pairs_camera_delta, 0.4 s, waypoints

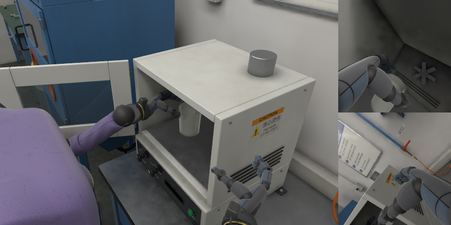R 152 121 612, -29 -61 74, 96 -13 27, 83, tips 17 -11 104, 26 92 107, 7 92 107. L 30 -28 1008, 97 22 11, -7 67 -74, 74, tips 17 5 106, 26 -85 107, 7 -85 107. Camera 834, -1 -84 -55

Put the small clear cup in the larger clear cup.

R: position x=+0 y=+0 z=+0 | L: position x=-66 y=+53 z=-81 rotation rx=+0.7 ry=+0.4 rz=-0.5 grip=+1 thumb thumb_x=+0 thumb_y=-1 thumb_z=+0 index index_x=+0 index_y=+0 index_z=+0 middle middle_x=+0 middle_y=+0 middle_z=+0
